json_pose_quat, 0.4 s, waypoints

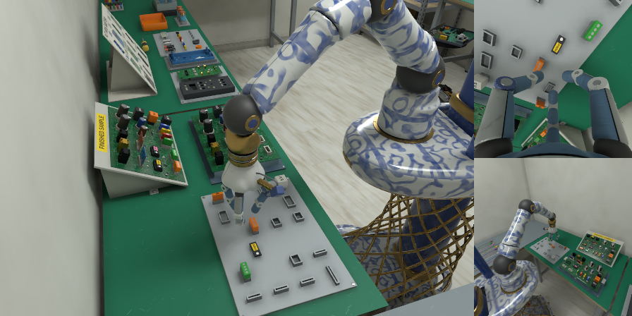R 549 224 95, 0 0 -100, 99 15 0, 35, tips 0 -26 146, 22 13 147, -22 13 147. Base. Camera 632 792 697, -10 -78 -62, -99 14 -2
{"arm": {"position": [0.549, 0.224, 0.095], "rotation": [0.002, -0.650, -0.760, -0.001], "gripper": 0.035, "thumb": [0.000, -0.026, 0.146], "index": [0.022, 0.013, 0.147], "middle": [-0.022, 0.013, 0.147]}, "base": [0.000, 0.000, 0.000]}

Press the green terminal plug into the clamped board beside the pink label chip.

{"arm": {"position": [0.563, 0.314, 0.079], "rotation": [0.002, -0.650, -0.760, -0.004], "thumb": [0.000, -0.025, 0.146]}}
